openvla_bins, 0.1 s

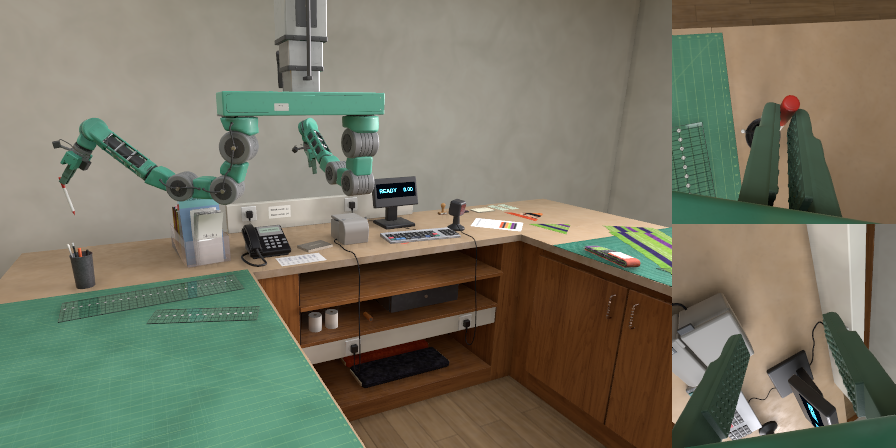R -122 -288 2336, 6 77 64, -33 -59 74, 62. L -1023 -150 1659, -58 79 18, -5 -26 97, 9. Base. Camera 688, 0 -97 -26

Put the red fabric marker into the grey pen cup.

128 128 128 128 128 128 151 128 145 132 128 128 128 0 128 128 128
